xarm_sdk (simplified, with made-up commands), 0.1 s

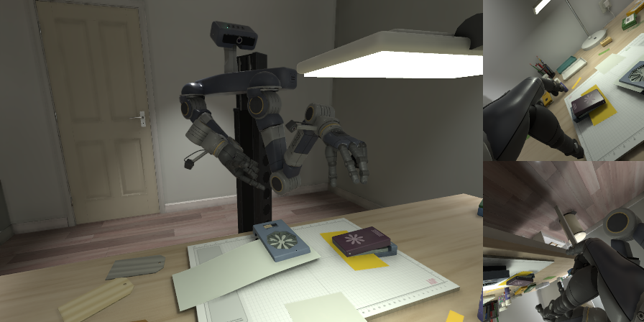R 317 334 835, 17 97 -15, -67 1 -74, 72, tips 15 -12 123, 15 106 124, 6 43 74, -10 40 66, -22 39 60. L 279 579 853, 24 27 -93, -64 -68 -36, 96, tips 15 12 123, 24 -106 124, 6 -106 125, -10 -40 66, -22 -39 60. Camera 861 749 1024, -75 -63 -20, -64 77 -3
right.set_servo_cartesian([317.1, 333.8, 834.6, -101.2, 40.9, -17.4])
right.set_gripper_position(634)
right.move_thumb(14.7, -12.2, 123.0)
right.move_index(15.2, 105.7, 123.7)
right.move_middle(6.5, 43.1, 74.0)
right.move_ring(-9.9, 40.0, 66.4)
right.move_little(-21.6, 39.1, 59.5)
left.set_servo_cartesian([279.1, 579.3, 853.0, -158.7, 0.6, -42.8])
left.set_gripper_position(850)
left.move_thumb(14.9, 12.1, 123.0)
left.move_index(24.1, -106.0, 124.1)
left.move_middle(6.4, -106.1, 125.0)
left.move_ring(-9.8, -39.9, 66.0)
left.move_little(-21.7, -38.8, 59.9)

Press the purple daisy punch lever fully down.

finish()
